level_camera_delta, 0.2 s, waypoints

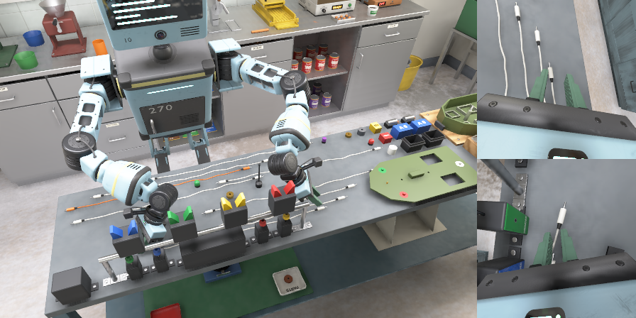R -344 935 573, -47 82 -31, -55 0 83, 16. L 247 879 719, 62 79 -2, -3 -1 -100, 30. Base. Camera 952, -2 69 72, 100 3 0

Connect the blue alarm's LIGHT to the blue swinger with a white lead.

R489476494498494503517 L500500500500500500500 B500500500
